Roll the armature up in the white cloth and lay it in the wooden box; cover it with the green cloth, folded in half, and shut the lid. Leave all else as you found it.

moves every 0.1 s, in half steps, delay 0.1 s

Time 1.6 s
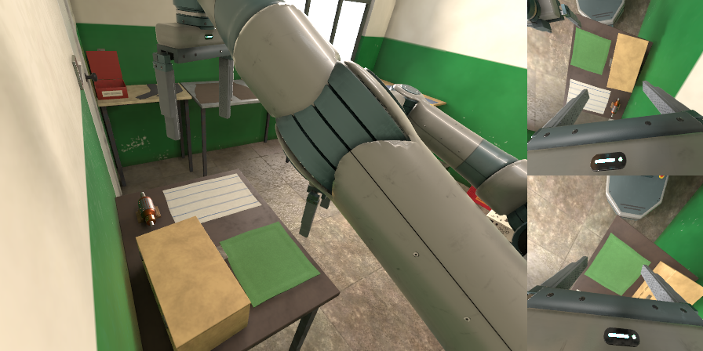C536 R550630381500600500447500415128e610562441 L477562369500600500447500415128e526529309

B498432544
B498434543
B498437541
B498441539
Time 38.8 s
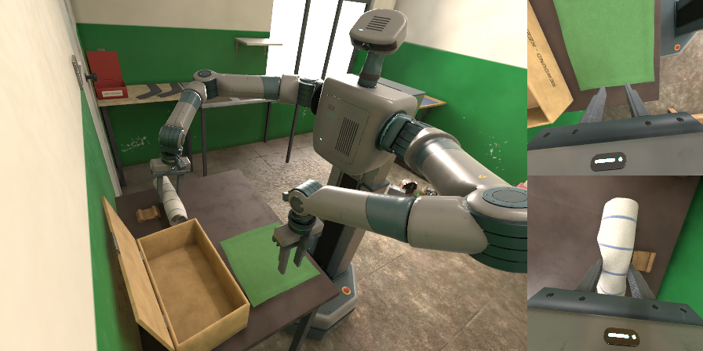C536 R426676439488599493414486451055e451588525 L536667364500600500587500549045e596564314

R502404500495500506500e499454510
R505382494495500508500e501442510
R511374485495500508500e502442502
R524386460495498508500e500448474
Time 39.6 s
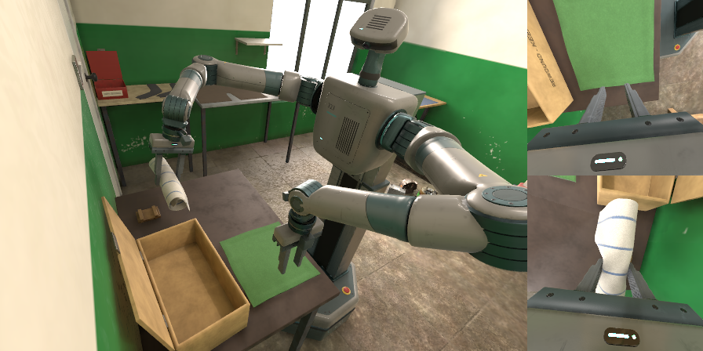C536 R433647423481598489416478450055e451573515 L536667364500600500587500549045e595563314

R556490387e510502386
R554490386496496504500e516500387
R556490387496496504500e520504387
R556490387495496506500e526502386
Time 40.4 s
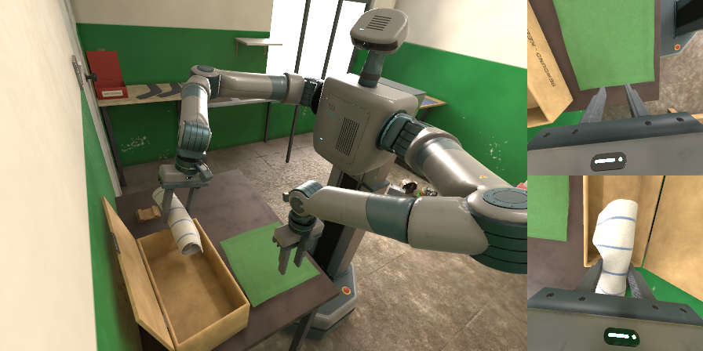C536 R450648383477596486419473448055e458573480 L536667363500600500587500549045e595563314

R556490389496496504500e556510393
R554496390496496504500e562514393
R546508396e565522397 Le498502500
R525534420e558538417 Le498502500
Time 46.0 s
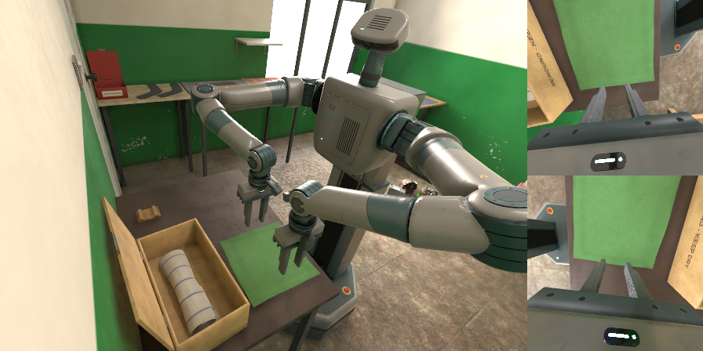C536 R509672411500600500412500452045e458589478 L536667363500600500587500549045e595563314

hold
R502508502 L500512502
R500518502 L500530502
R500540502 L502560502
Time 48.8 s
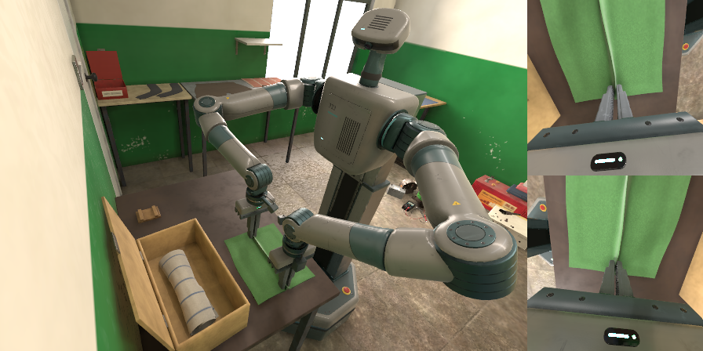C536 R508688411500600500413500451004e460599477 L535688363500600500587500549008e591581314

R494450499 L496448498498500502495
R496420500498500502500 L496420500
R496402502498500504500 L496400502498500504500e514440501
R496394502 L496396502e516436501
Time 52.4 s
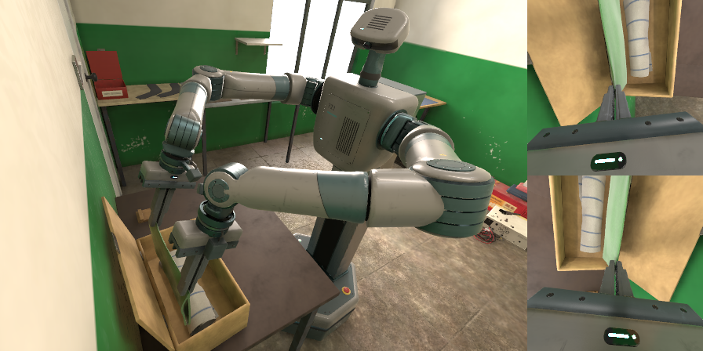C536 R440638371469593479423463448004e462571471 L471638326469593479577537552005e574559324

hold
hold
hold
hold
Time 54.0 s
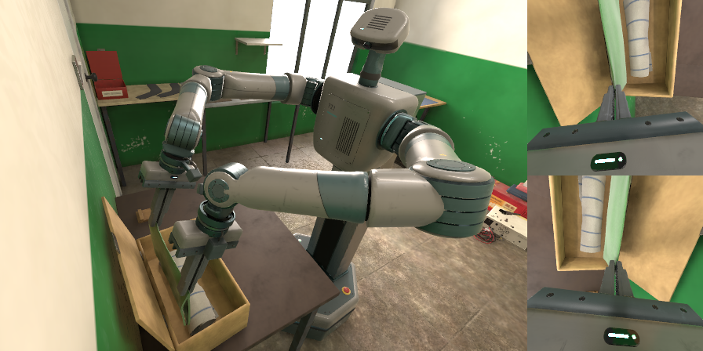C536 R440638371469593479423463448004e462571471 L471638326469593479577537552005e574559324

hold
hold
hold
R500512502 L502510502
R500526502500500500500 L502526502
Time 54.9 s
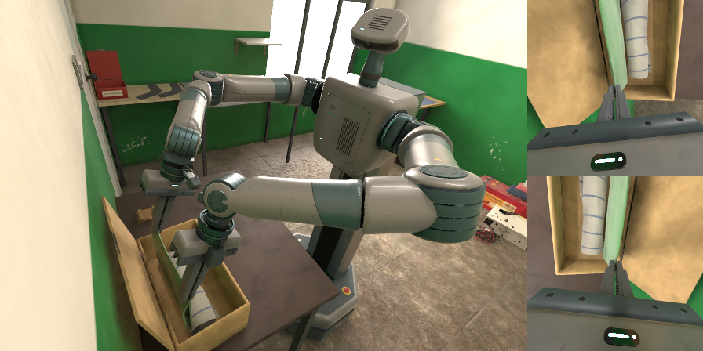C536 R440648371470593480423464447004e462577470 L471647326471593480577536553005e572564324

R524556518 L524556518
R538540527500500498500 L538538527500500498500
R547530536502500496500 L547528534502500496500
R549528537505500492500 L549530537505500492500
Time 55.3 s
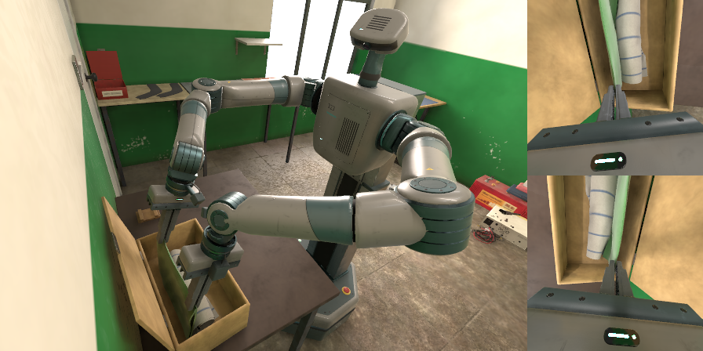C536 R444658374472594481422466447004e460582472 L475658329472594481578534553005e574567322

R547532534507500489500 L547534534507500489500
R543536532509500485500 L543536532509500485500
R536536527512500483500 L536534527512498483500
R530532523514500483500 L530532523514498483500
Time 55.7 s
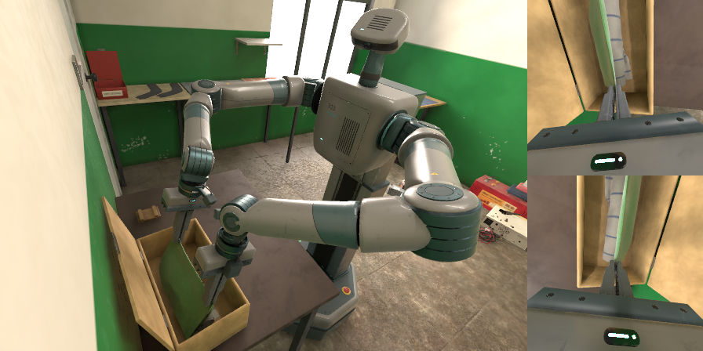C536 R453664380478596485420474446004e460585474 L484664334478596485580526554005e575570321

R524532520514500481500 L526532520514500481500
R522532518514500481500 L525532516514500481500
R519534514512500483500 L517532514512500483500
R515534511509498485500 L513534511509500485500
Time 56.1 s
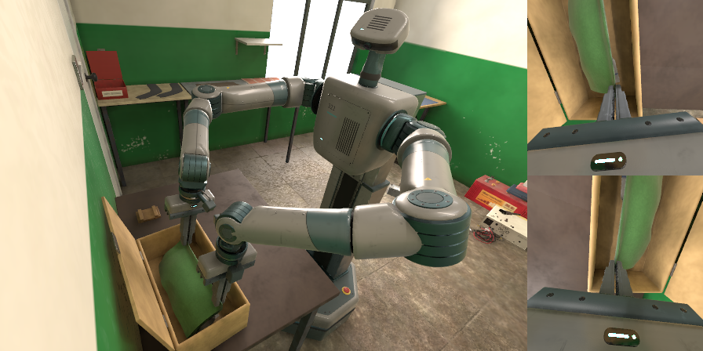C536 R457670383490599493418487444004e461589472 L488670337489599493582513556005e573574322

R511532509507498489500 L509532509507500489500
R507526507507500491500 L507524507505500490500
L505514507
R504504504502500498516 L504504504502500498516
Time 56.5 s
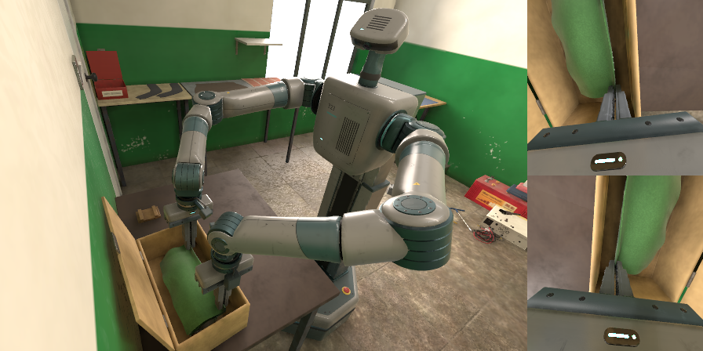C536 R459676384497600497418496444004e462593469 L490676338497600497582504557005e570578323

hold
R502498502 L502496504
R502498500 L500496504
R502496500 L500496504
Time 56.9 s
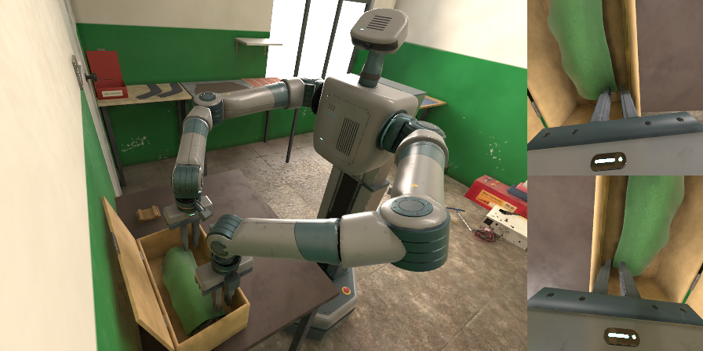C536 R459676384497600498418496443020e462593469 L490676339497600498582504557021e570578323

R502486502 L500484502e496490504
R502470504 L502468502498500502500
R503446506498500504500 L504442504496500504500
R505424509495500506500e491452511 L508422505495500506500
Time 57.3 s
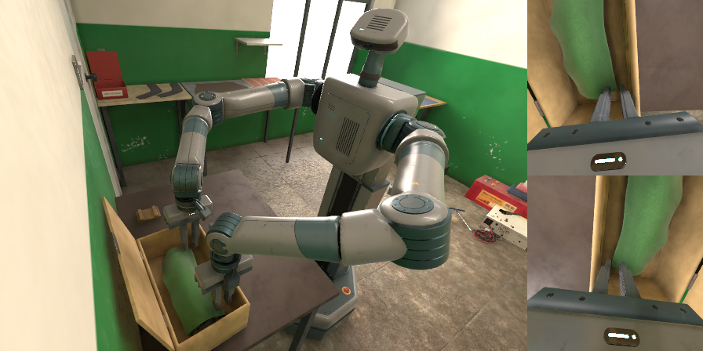C536 R459673384497600498418496443020e462590470 L490673339496600498582504557021e571574323

R507402511491500511500 L508396505491500513500
R506390519489500513509 L505382507486500519505
R506396547491500511500 L491378507479500528500
R503412579495500508517 L476384504475500536508
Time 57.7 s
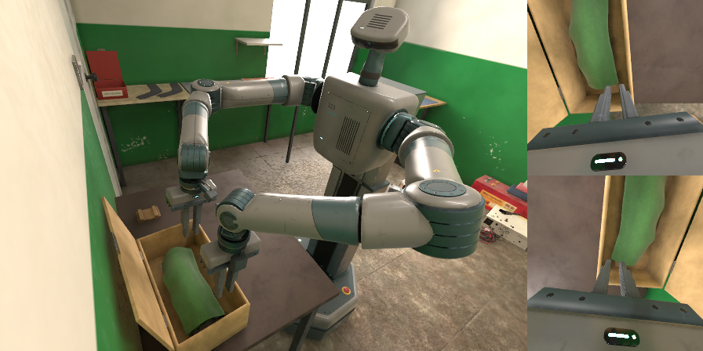C536 R460656386490599492418487444029e458578477 L490655339487599491581516556026e578562321

R498440606500500500500 L462396501470500542500
R495460620502500496512 L454406500468500543506e516460505
R495474628505500492500 L450414500468500543500e507468507
R496476630507500493514 L446418497468500545505e499478508
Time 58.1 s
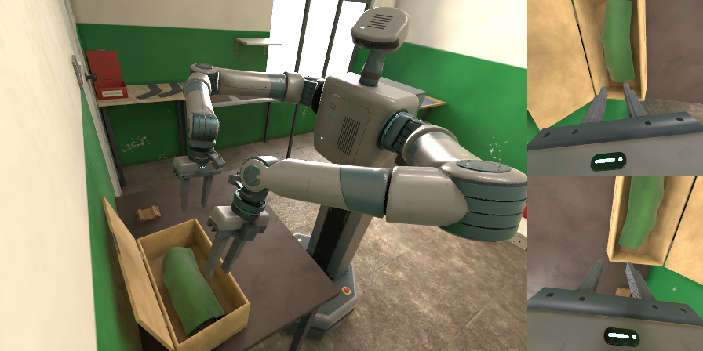C536 R460646404488599491418485444054e453573497 L484637339463589473573546550038e583554321

R502478633507500491500 L440422493470500545500
R506480631509500491515e492486608 L433432488470500545500
R508484631509500491500 L422442479468500545500
R510486629507500491513 L412454474468502545500
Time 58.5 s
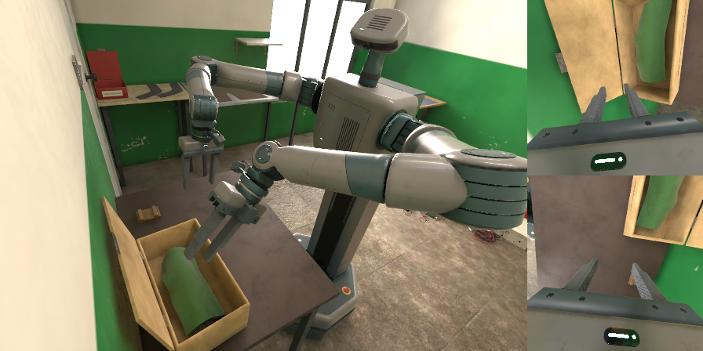C536 R460642427493600495418491443082e451570517 L472623337440569458556573539043e581554322

R513490626507500491500 L410464470470502543500e455548508
R514490614507500491505 L414472470472500542500e453550510
R512492587507500493500 L434480476477500532500
R509494559 L455488482484500523500
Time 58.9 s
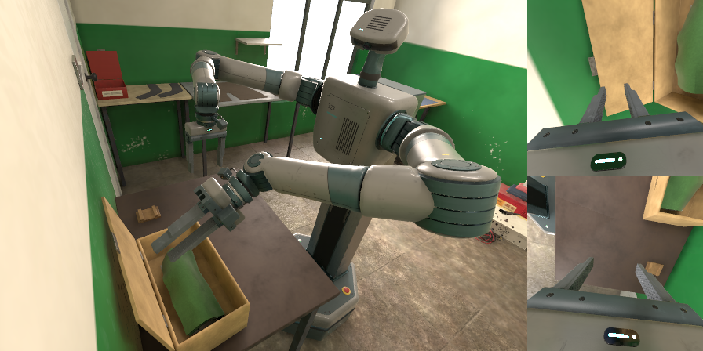C536 R462640449498600498418497443100e453570536 L456617332425543449535591524043e573561324

R507498531504500496500 L479492490
hold
R504498502
hold
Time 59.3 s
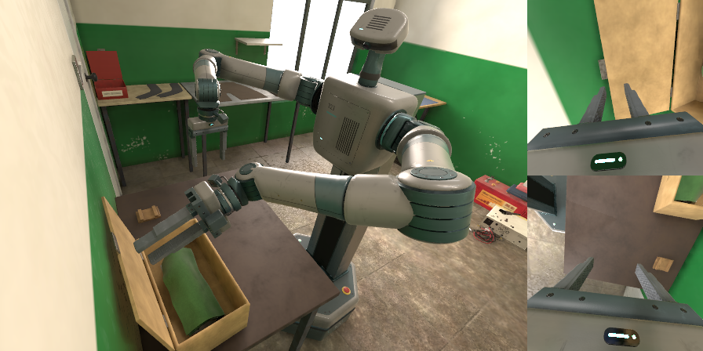C536 R463640454500600499418499443100e454570539 L451616331423535447529594519043e572563324

hold
hold
hold
R504498498
hold
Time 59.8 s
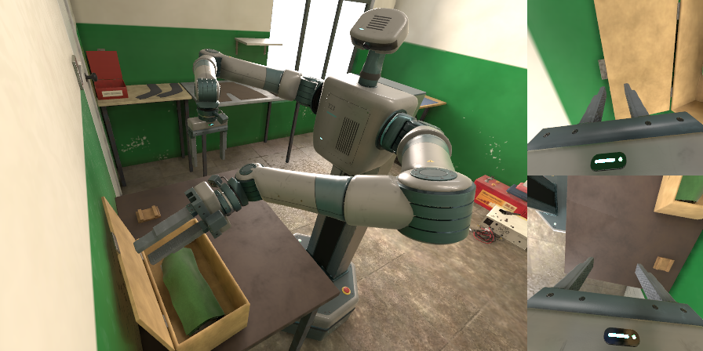C536 R463640454500600500418500443100e454570539 L451616331423534447528594519043e572564324

hold
hold
L496502496
L489506489500500500505
L480512482
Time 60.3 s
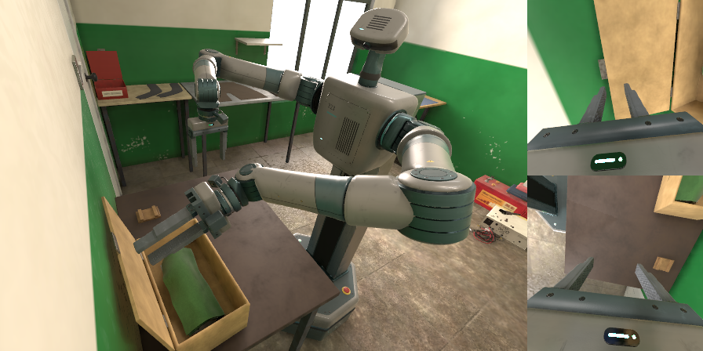C536 R463640454500600500418500443100e454570539 L451616330423534447529594519043e571564324

L476516478
L478518482500500498500
L485518489
L495514493
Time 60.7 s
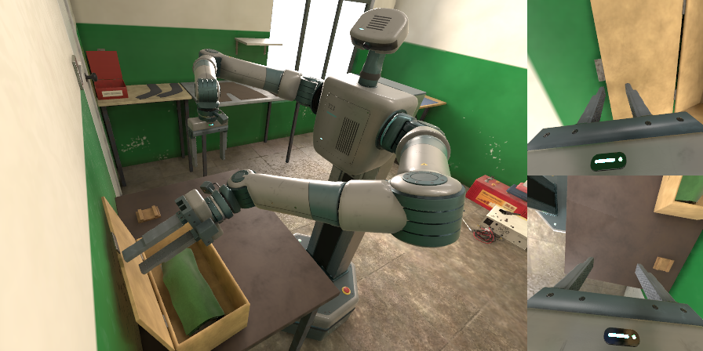C536 R463640454500600500418500443100e454570539 L446620326423535447529594520048e569567325

L500512496
hold
L504506500502500500500
L512504505
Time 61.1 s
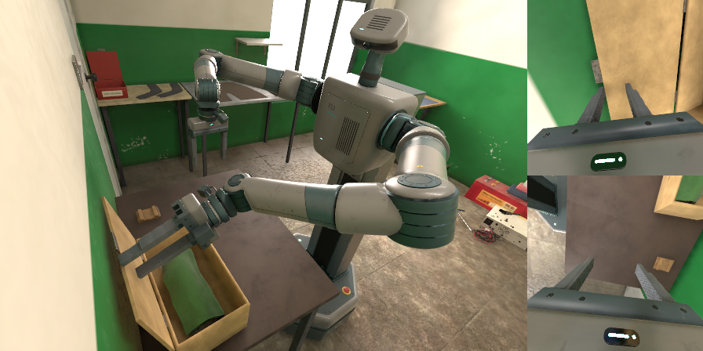C536 R463639454500600500418500443100e454570539 L446621326423535447529594519049e569568325

L521502512502500498494
L534500521e508492497
L544504526500500498495e508492497
L546502528
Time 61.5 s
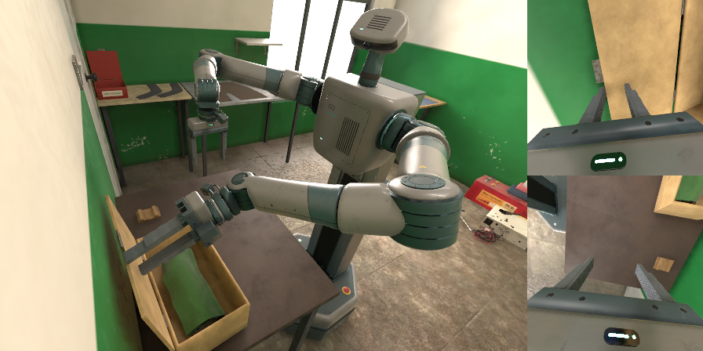C536 R463640454500600500418500443100e454570538 L449619328422534447528594519042e571567324

L545504530502500496488
L547494530505500492500
L547490530507500489500
L540482526507500489500
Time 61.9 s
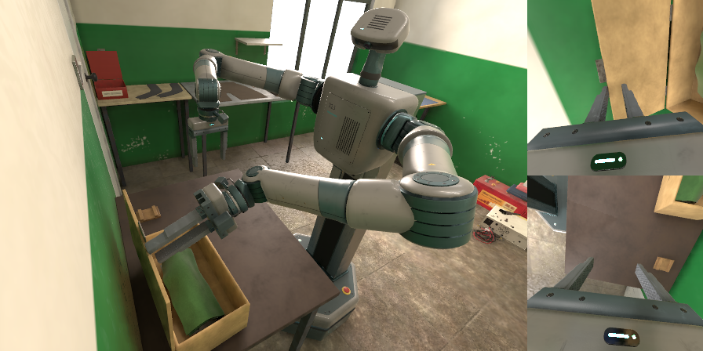C536 R463640454500600500418500443100e454570538 L456618333423534446528594519031e573565323

L530478521507500493500
L521482514
hold
hold
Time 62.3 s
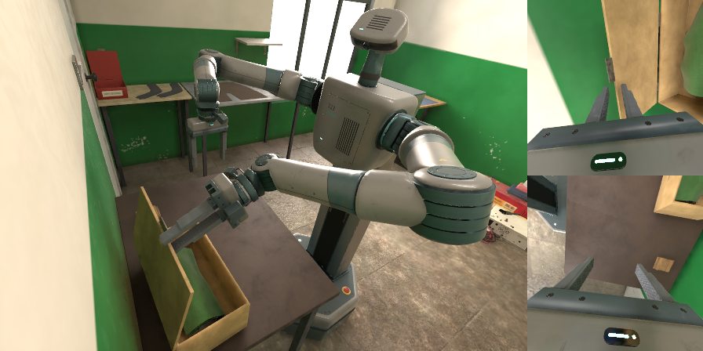C536 R463640454500600500418500443100e454570539 L462615337424540448533592523030e576561322

hold
hold
hold
L511502511500500498500
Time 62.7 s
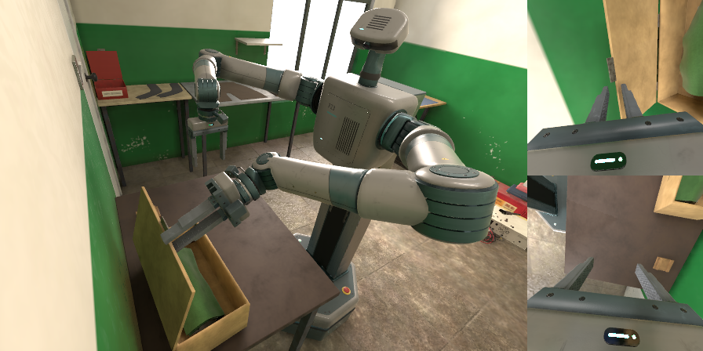C536 R463640454500600500418500443100e454570538 L462615337425540448533592523030e576561322

L520510524
L532524547502500496500e485502507
L542538568505500494500
L547552583507500491500
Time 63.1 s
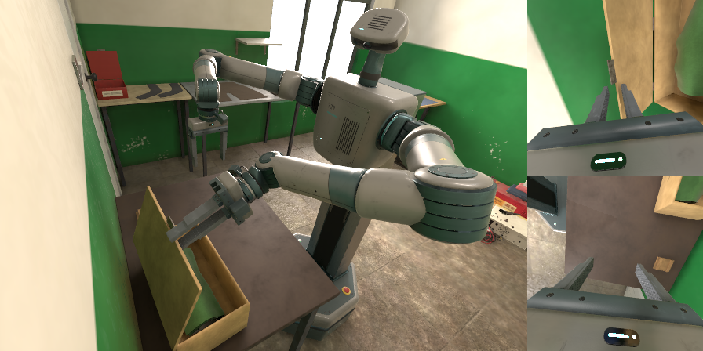C536 R463640454500600500418500443100e454570538 L465618342425542449535591523030e574561323

L546562588507500491500
L547574585507500491500e452536520
L545582576507500491500e452542522
L547592562507500491500
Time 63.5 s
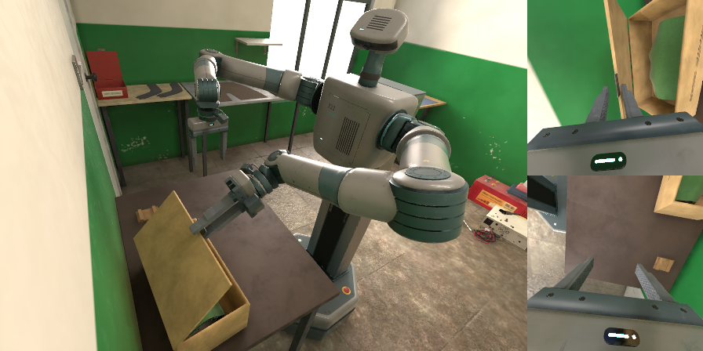C536 R463639454500600500418500443100e454570538 L474630357428548451540588527030e567567326

L546598548507500491500
L537596531505500490500
L528586519505500492500e485558507
L519572510505500494500e489546507
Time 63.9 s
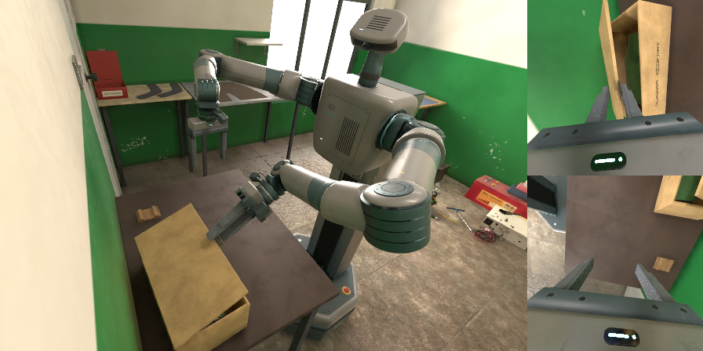C536 R463640454500600500418500443100e454570538 L481647365430554452545584530030e562578328

L512556505
L508542503502500496500
L508532505
L517522510
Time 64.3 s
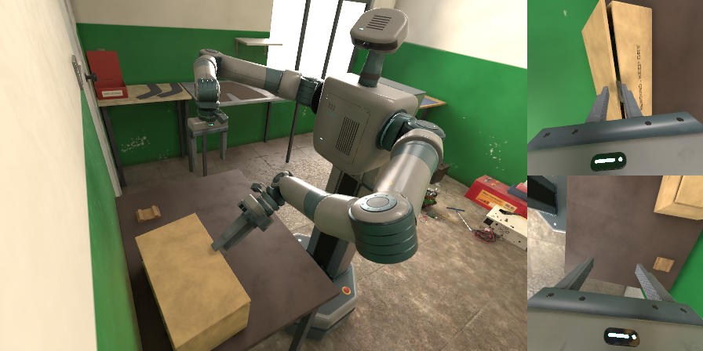C536 R463640454500600500418500443100e454570539 L483657366432557453547582532030e561584329

L528512519502500498510
L543494530505500492500
L553480537509500487529e500478500
Re498502496 L551466535516500477500e509450495
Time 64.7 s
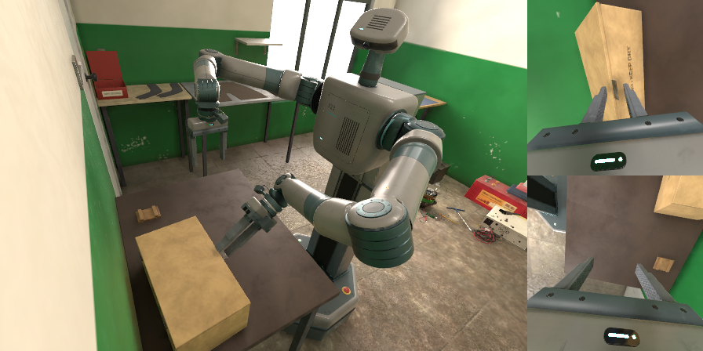C536 R463640454500600500418500443100e454570539 L488659370434559455549580533054e561584329

L545460530523498470519
L540454526525498464500
L538454525527500462517
L534454523525500462500
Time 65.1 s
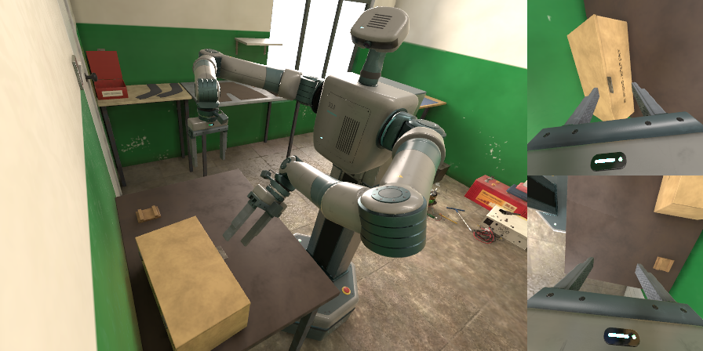C536 R463640454500600500418500443100e453570538 L496652375447576463563565543092e565572327

L532456523525500466505
L524464518518500474500
L519474514514500483500
hold
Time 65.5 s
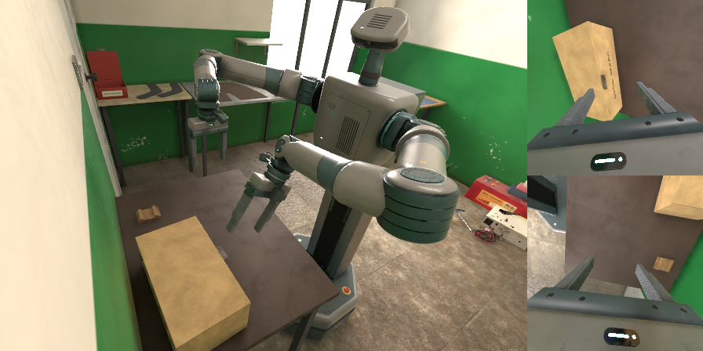C536 R463640454500600500418500443100e453570538 L501645379463589474574545550100e568564326

hold
hold
hold
hold
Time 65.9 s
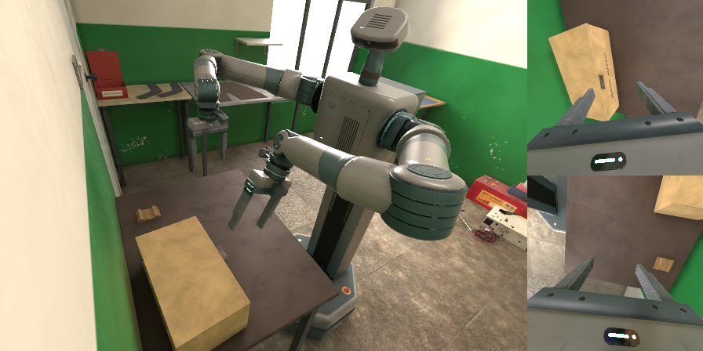C536 R463640454500600500418500443100e453570538 L502644380465590476574543551100e569564326

hold
hold
hold
hold
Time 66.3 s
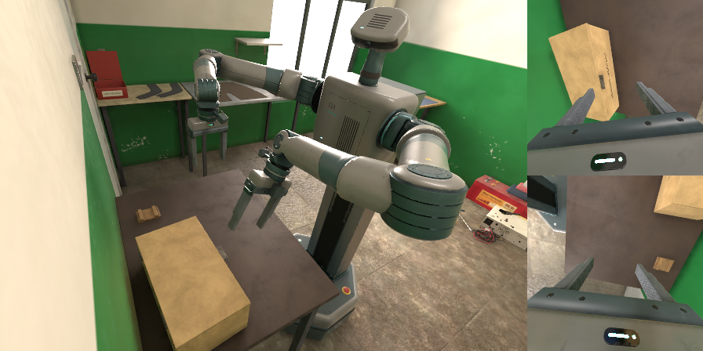C536 R463640454500600500418500443100e453570538 L502644380465590476574543551100e569564326

hold
hold
hold
hold
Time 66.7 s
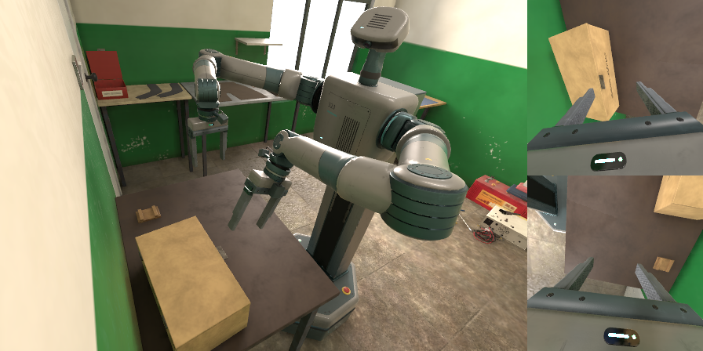C536 R463640454500600500418500443100e453570538 L502644380465590476574543551100e569564326

done
